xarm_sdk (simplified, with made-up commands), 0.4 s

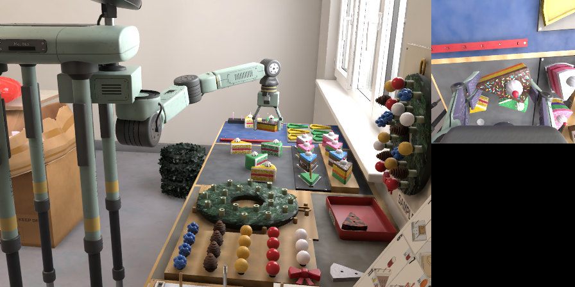R 687 477 92, 0 0 -100, 97 -23 0, 83. Base. Camera 412 -1306 553, 3 96 -29, 100 -3 1
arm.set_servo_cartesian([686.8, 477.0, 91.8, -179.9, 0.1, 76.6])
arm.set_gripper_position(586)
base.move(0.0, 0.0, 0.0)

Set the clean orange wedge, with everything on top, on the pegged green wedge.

arm.set_servo_cartesian([701.1, 417.9, 114.3, -179.9, 0.0, 89.9])
arm.set_gripper_position(545)
